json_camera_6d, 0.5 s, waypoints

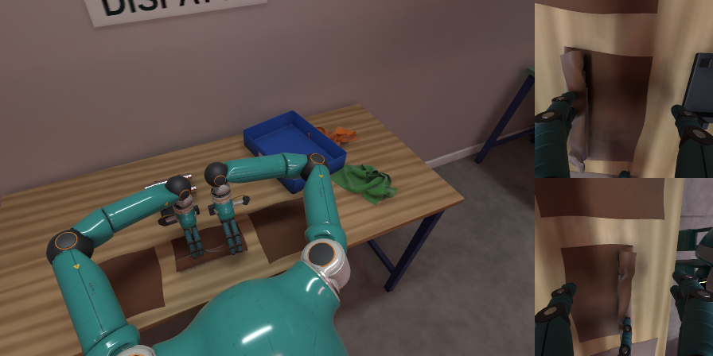R -124 181 1062, 8 82 57, 38 51 -77, 126, tips 0 -76 145, 12 74 146, -12 74 147. L -253 192 1096, 0 70 72, -40 -66 64, 126, tips 0 75 145, 12 -74 147, -12 -74 146. Base. Camera 977, 1 -69 -72
{"right": {"position": [-0.124, 0.181, 1.062], "rotation": [0.920, -0.280, 0.273, 0.383, 0.507, -0.772], "gripper": 0.126, "thumb": [0.000, -0.076, 0.145], "index": [0.012, 0.074, 0.146], "middle": [-0.012, 0.074, 0.147]}, "left": {"position": [-0.253, 0.192, 1.096], "rotation": [-0.918, 0.282, -0.280, -0.398, -0.660, 0.637], "gripper": 0.126, "thumb": [0.000, 0.075, 0.145], "index": [0.012, -0.074, 0.147], "middle": [-0.012, -0.074, 0.146]}, "base": [0.000, 0.000, 0.000]}

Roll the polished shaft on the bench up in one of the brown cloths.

{"right": {"position": [-0.124, 0.175, 1.058], "rotation": [0.921, -0.276, 0.275, 0.389, 0.594, -0.704], "gripper": 0.125, "thumb": [0.000, -0.075, 0.145], "index": [0.012, 0.074, 0.146], "middle": [-0.012, 0.074, 0.147]}, "left": {"position": [-0.253, 0.192, 1.096], "rotation": [-0.918, 0.282, -0.280, -0.398, -0.660, 0.637], "gripper": 0.126, "thumb": [0.000, 0.076, 0.145], "index": [0.012, -0.074, 0.147], "middle": [-0.012, -0.074, 0.146]}, "base": [0.000, 0.000, 0.000]}
